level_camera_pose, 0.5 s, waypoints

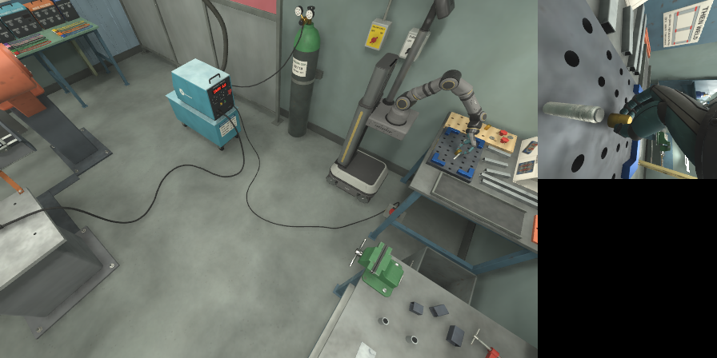R 1193 1097 946, -53 83 -17, 27 -2 -96, 17, tips 12 24 105, 17 53 105, 3 55 105. Base. Camera 1325, -1 83 56, 100 2 0
R798774487447583483527498404017t500500500i500500500m500500500 B500500500

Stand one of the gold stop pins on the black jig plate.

R799774487447583483527498404019t500498500i500501500m500501500
